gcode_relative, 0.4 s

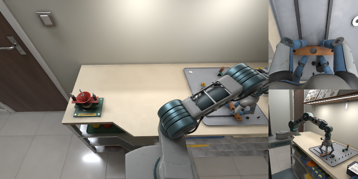R 390 -492 28, 0 0 -100, 68 -73 0, 61, tips 0 -40 157, 40 0 157, 0 40 157, -41 0 157. Base. Head -3 52. Camera 16 159 734, 62 -3 -78, -5 -100 0

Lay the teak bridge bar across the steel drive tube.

G91 G1 X0.3 Y0.4 Z-3.4 A0.0 B0.0 C0.0 S48.2
M100 (thumb) 0.0 8.6 -0.1
M100 (index) -8.4 0.0 0.0
M100 (middle) 0.0 -8.1 0.2
M100 (ring) 8.8 0.0 0.1
